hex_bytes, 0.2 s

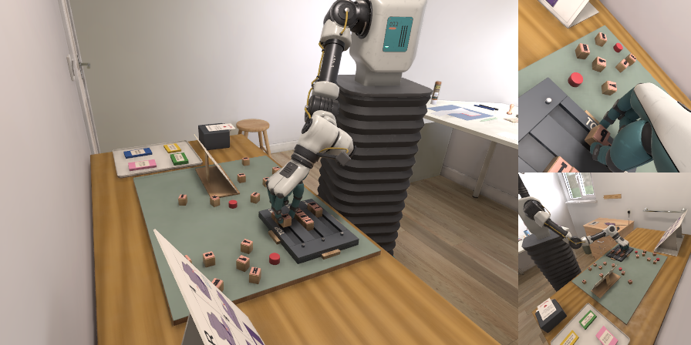R 73 467 708, 0 100 1, -81 0 -59, 10, tips 15 29 124, 15 62 126, 7 45 62, -10 43 55, -22 42 51. Base. Camera 534, 1 44 90, 100 -2 0

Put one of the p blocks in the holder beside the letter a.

7FC7EF839800800800FFF800800800800800800800800800800800800800800800800800800
